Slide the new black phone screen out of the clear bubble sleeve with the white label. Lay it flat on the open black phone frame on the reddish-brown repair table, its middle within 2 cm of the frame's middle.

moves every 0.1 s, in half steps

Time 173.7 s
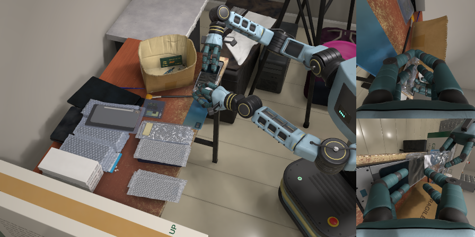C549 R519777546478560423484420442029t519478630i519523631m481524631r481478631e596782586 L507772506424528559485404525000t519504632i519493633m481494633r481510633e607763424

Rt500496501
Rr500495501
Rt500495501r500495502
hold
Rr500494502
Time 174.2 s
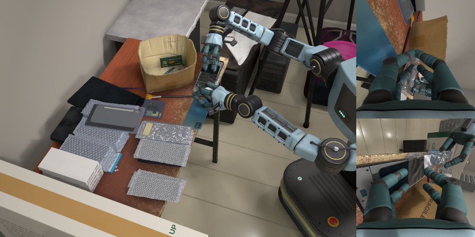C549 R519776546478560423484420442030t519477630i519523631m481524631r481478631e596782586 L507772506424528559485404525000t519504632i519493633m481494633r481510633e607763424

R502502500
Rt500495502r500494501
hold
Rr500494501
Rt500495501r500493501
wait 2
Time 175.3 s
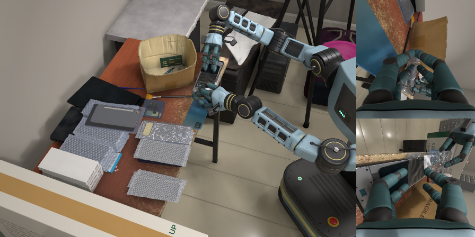C549 R519776546478560423484420442031t519476631i519523631m481524631r481477631e596782586 L507772505424528559485404525000t519504632i519493633m481493633r481510633e607763423

Rr500493500 L495498479
Rt500495500 L494498473
L491496467
Rt500496500 L490492461
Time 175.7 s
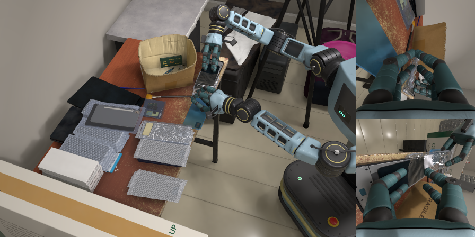C549 R519776546478560423484420442033t519475631i519523631m481524631r481476631e596782586 L505771500424528559485404525000t519504632i519493633m481493633r481509632e607763421

Rt500497500 L487488456
Rt500502500i500495499m500495499r500502500 L486486452
R504500499t500508498i500489497m500489497r500510498 L485486448
Rt500512496i500483494m500483494r500516495 L485484446
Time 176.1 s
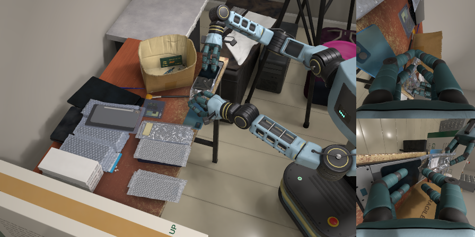C549 R519776546478560423484420442022t519479630i519517630m481517630r481480630e596782586 L502770492424528559485404525000t519504632i519493633m481493633r481509632e607763418

R504498497t500511497i500487496m500487496r500515496 L485480448
R504500499t500495502i500509502m500509502r500493502 L485478446
Ri500514504 L485476446
R502500500m500513504 L485476446
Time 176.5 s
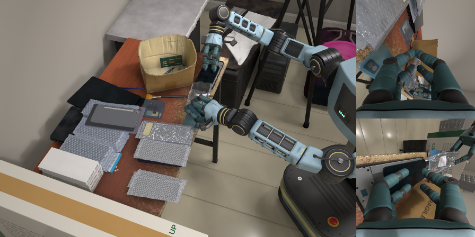C549 R519777546478560423484420442025t519478631i519520630m481520630r481480630e597782586 L499766483424528559485405525000t519504632i519493633m481493633r481509632e607762415

R502500500 L485476448
L488478453
R502502500 L489480459
L492482465
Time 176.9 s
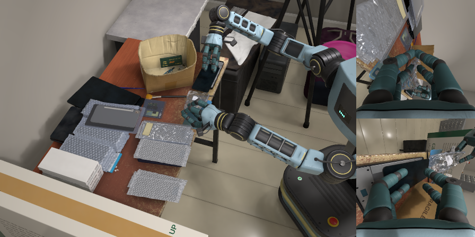C549 R519777546478560423484420442030t519477631i519523631m481523631r481478630e597782586 L497763476424528559485404525000t519504632i519493633m481493633r481509632e608761413

Rr500497501 L493484469
L496490478
Rr500496501
R502502498r500495501
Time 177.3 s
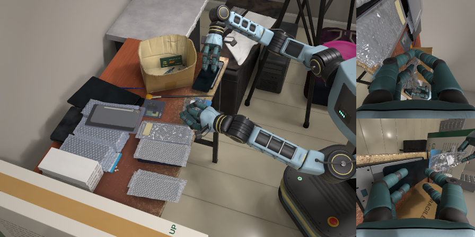C549 R519777546478560423484420442030t519477631i519523631m481523631r481479631e597782585 L496761472425528559485404525000t519504632i519493633m481493633r481509632e608761413

hold
Rt500498500r500494501
hold
Rr500493502
hold
R502500500r500493502 L500498498
Rr500492502
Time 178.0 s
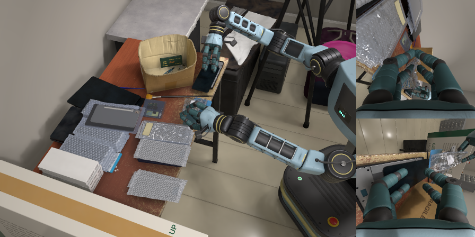C549 R519777546478560423484420442031t519477631i519523631m481523631r481478631e597782586 L495761472424528559485404525000t519504632i519493633m481493633r481509632e608761413

hold
hold
Rr500492501
Rt500498501r500491501
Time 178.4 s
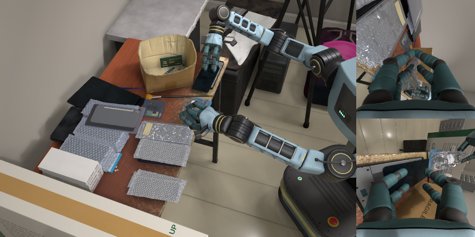C549 R519776546478560423484420442031t519476631i519523631m481523631r481478631e596782586 L495761472424528559485404525000t519504632i519493633m481493633r481509632e608760414

hold
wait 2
Rr500491502
R502500500
Rt500499500r500490502
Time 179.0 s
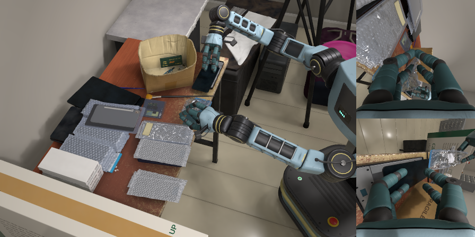C549 R519776546478560423484420442031t519476631i519523631m481523631r481477631e596782586 L495761472424528559485404525000t519504632i519493633m481493633r481509632e608760414

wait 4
Rr500490501
hold
hold
Rt501500500
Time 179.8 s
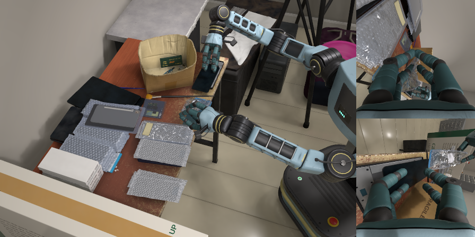C549 R519776546478560423484420442031t519476631i519523631m481523631r481477631e596782586 L495761472424528559485404525000t519504632i519493633m481493633r481509632e608760414

hold
R502500500
hold
Rt499500500
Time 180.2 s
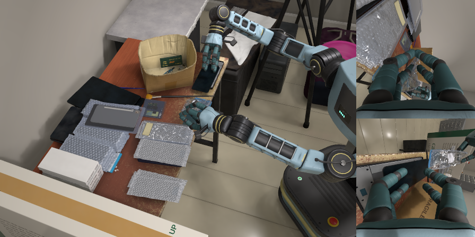C549 R519776546478560423484420442031t519476631i519523631m481523631r481476631e596782586 L495761472424528559485404525000t519504632i519493633m481493633r481509632e608760414

hold
hold
hold
hold
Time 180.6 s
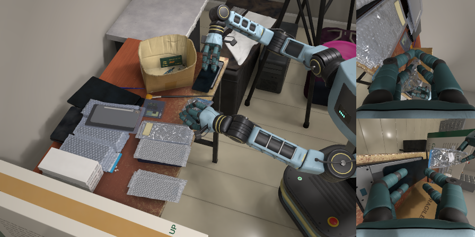C549 R519776546478560423484420442031t518476631i519523631m481523631r481476631e596782586 L495761472424528559485404525000t519504632i519493633m481492634r481509632e608760414

hold
hold
Rr500492501
hold
